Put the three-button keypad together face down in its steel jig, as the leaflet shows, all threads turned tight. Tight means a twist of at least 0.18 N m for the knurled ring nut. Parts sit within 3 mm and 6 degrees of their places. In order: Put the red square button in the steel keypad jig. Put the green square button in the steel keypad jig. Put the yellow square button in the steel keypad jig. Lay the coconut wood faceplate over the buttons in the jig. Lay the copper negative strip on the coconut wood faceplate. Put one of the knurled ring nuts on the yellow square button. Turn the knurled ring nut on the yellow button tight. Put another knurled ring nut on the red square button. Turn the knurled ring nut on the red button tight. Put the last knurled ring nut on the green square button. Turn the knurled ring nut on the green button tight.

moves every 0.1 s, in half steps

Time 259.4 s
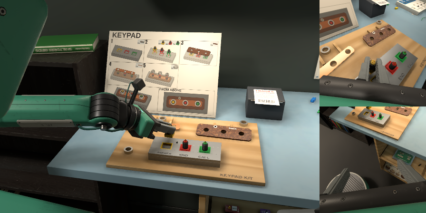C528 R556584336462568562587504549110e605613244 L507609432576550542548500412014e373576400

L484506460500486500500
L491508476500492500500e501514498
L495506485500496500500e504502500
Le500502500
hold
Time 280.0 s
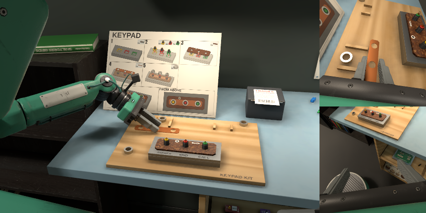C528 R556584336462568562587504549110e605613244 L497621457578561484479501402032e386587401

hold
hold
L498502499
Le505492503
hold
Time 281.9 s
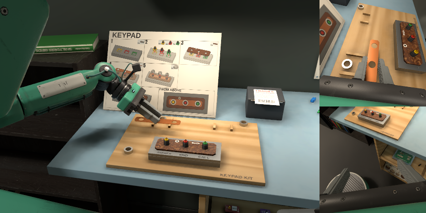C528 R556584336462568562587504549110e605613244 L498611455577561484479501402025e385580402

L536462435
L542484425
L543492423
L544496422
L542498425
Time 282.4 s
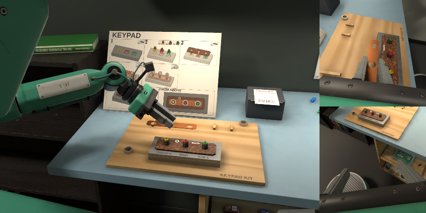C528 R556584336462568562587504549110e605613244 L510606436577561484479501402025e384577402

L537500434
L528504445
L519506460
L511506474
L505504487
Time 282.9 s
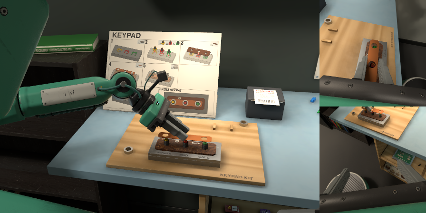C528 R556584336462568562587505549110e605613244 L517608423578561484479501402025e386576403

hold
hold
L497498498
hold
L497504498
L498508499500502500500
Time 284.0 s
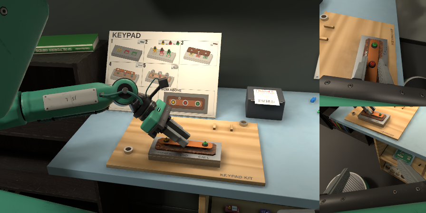C528 R556584336462568562587504549110e605613244 L518612422577561483478500402025e386579402

hold
L498498499
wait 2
L497504498
L497510498
L498510499
L498504499
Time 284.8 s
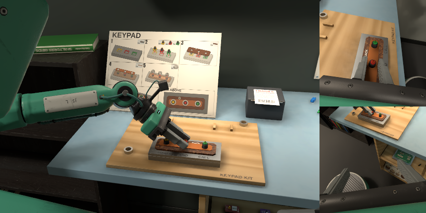C528 R556584336462568562587504549110e605613244 L518614422577561483478500402025e386580402

hold
L497500498500500500511
L498500499
hold
hold
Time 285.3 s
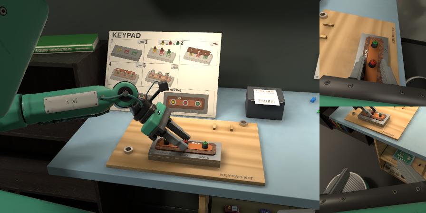C528 R556584336462568562587504549110e605613244 L518614422577561483478500402036e387580402

hold
hold
L497476501500500500504e499480502
L495454509500498500500e496470502
L485444537501492498500
L474456566499486497500
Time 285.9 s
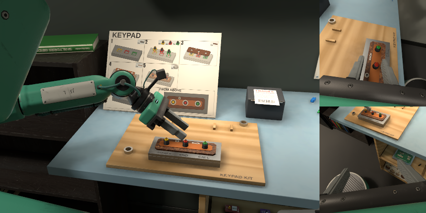C528 R556584336462568562587505549110e605613244 L516605428578561486482501402040e386576403

L468472588499482497500
L466490596499480497500
L466496596500480496500
L467498594502482497500
L465500593501482498500
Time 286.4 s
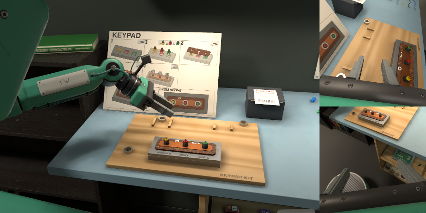C528 R556584336462568562587504549110e605613244 L507603454581558500499501400040e384576402

L466504592501480498500
L471514580502482497500
L478526564502486497500
L486532538501490498500
L493530516500492500500
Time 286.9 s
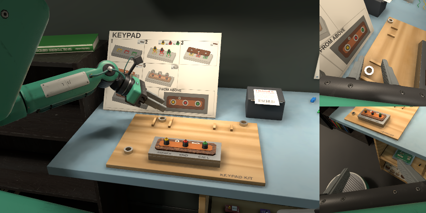C528 R556584336462568562587504549110e605613244 L502610471582557510512501401040e388579402

L495516504
hold
hold
hold
L498514499
L499530497
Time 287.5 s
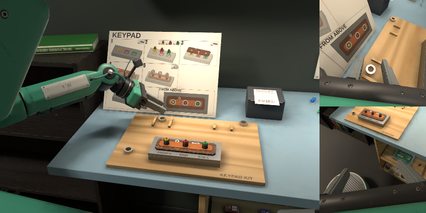C528 R556584336462568562587504549110e605613244 L501612472581557512514501401040e388581402

L499538497
L498532499
L497524498
L497516498501500498500
L498508499
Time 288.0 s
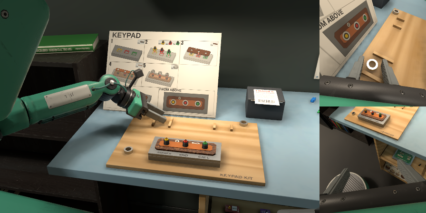C528 R556584336462568562587504549110e605613244 L502620471581557512514501401040e388586402

hold
hold
L498498496500500500460
hold
hold
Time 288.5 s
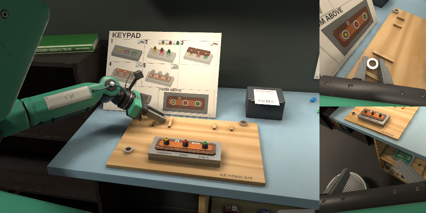C528 R556584336462568562587504549110e605613244 L502621471582557512514501401024e388586402

hold
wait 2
L498476499
L498452496e498472503
L499432483e488460504
L500428465e476456502
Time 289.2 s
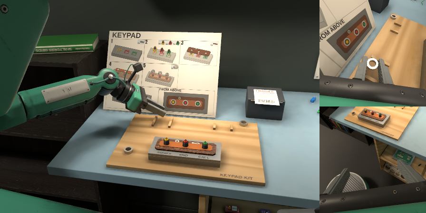C528 R556584336462568562587504549110e605613244 L502613470582557512514501401024e386581402

L503448437
L502470415
L503490404
L503496402
L506498401
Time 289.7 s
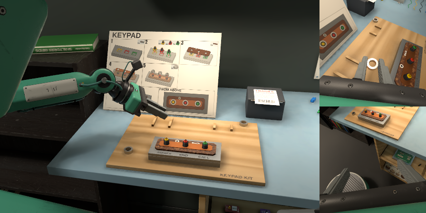C528 R556584336462568562587504549110e605613244 L503605451582557512514501401024e374572401

L505498405
L504502416
L502504427e489476496
L501506447
L501508463
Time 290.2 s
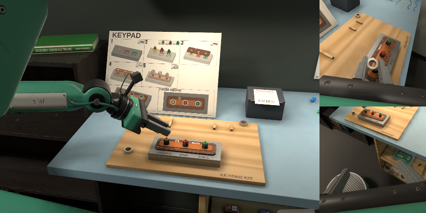C528 R556584336462568562587504549110e605613244 L504606428582556512514501401024e369566399

L500506481
hold
hold
hold
L498504499
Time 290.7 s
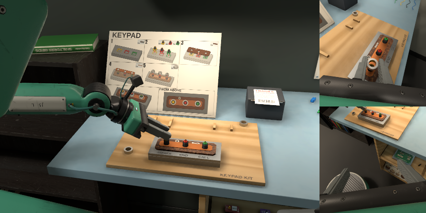C528 R556584336462568562587504549110e605613244 L505608426582557511513501401024e369566399

L498510499
L498514499
L497514498
L497512498
L498508499
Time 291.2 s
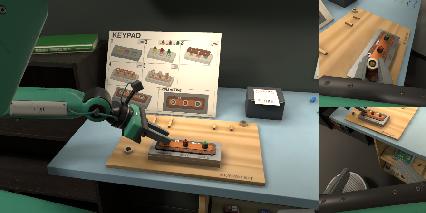C528 R556584336462568562587504549110e605613244 L505611426582557511513501401024e369568399

L498504499
hold
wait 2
L498500499
L498502499500500500516
hold
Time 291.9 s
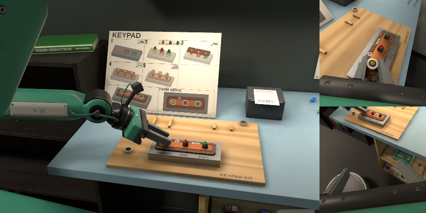C528 R556584336462568562587504549110e605613244 L505612426582557511513501401035e370568399

hold
hold
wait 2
L497476498500498500500
L497456498495494501500
L499462497467476508500e512458503
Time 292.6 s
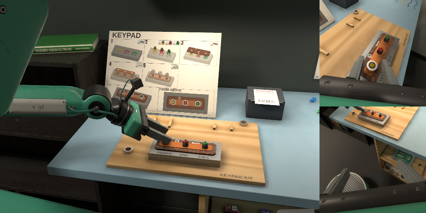C528 R556584336462568562587504549110e605613244 L504608426581557512515499401040e369566399

L499480497438454514500
L498486499429440518500
L498488499429434521500
L497488498434432521500
L497488498437428520500
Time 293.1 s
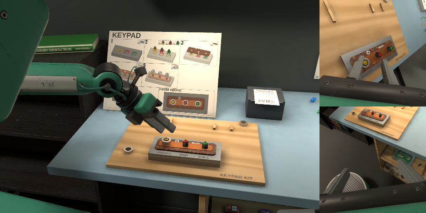C528 R556584336462568562587504549110e605613244 L504604426564576510564453439040e378553401

L497488498441424521500e547450500
L495490497446422521500e550448497
L494494499452420522500e551452496
L494502499456418523500
L494506499458414524500
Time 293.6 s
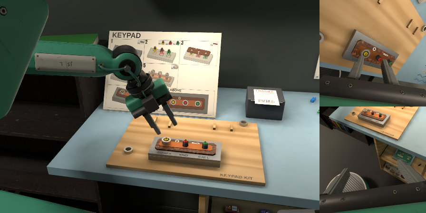C528 R556584336462568562587504549110e605613244 L504603425541591507588458524040e391540400

L494508499462412524500
L497508498470412524500
L497508498475410527500e569466485
L497508498479408527500
L498506499485410526500
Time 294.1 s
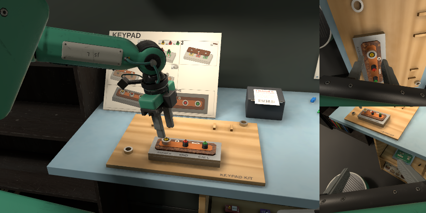C528 R556584336462568562587504549110e605613244 L503606425515599503541491591040e408531397

L498510499489422522500
L497512498494440518500
L497508498498468511500
hold
L498498499500498500500
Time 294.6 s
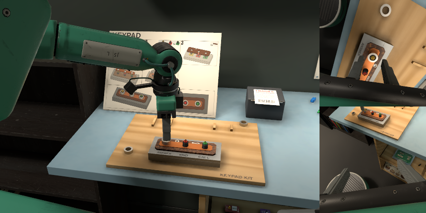C528 R556584336462568562587504549110e605612244 L503608425500600501498499600040e418529394

L497498498
hold
L498500499
L498508499
L498520499
L497524498
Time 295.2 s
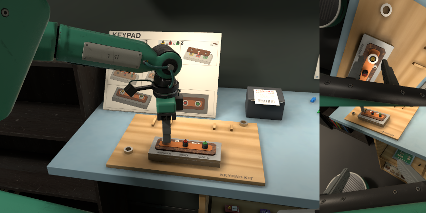C528 R556584336462568562587504549110e605613244 L503611425500600501498499600040e418531395

L497520498
L497512498
L498506499
hold
hold
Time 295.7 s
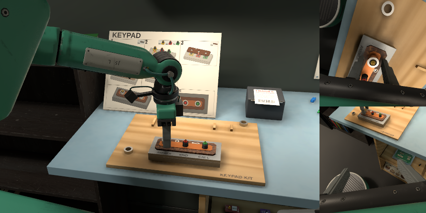C528 R556584336462568562587504549110e605613244 L503614425500600501498499600040e419532395

L497498498500500500460
hold
hold
L498498499
hold
L498500499
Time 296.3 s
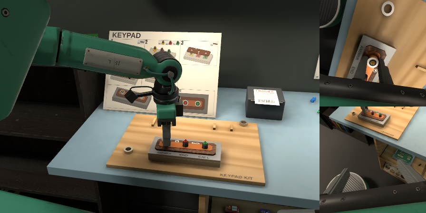C528 R556584336462568562587504549110e605613244 L503614425500600501498499600024e419532395

L498502499500508500500
L498502499500546500500
L497502498500588500500
L497502498498606499500
L497502498498612499500
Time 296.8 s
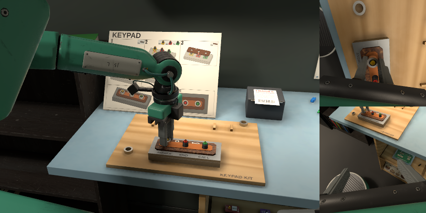C528 R556584336462568562587504549110e605613244 L503614425500600500558499582024e417536397

L498502499500612500500
L498502499501612498500
L498502499501612498500e496520507
L498502499500610500500
L498502499500612500500
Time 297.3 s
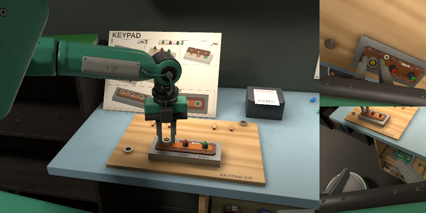C528 R556584336462568562587504549110e605613244 L503614425500600501600500492024e415541399

L498502499500612500500
L498502499501612498500
L498502499498610499500
L498502499500612500500
L498500499500612500500e501514503
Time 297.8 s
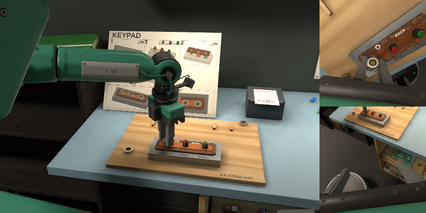C528 R556584336462568562587504549110e605613244 L503614425500600501544501410024e414547401

L498500499501612498500
L498500499500612500500
L498500499500610500500
L498500499498610499500
L498500499498610499500
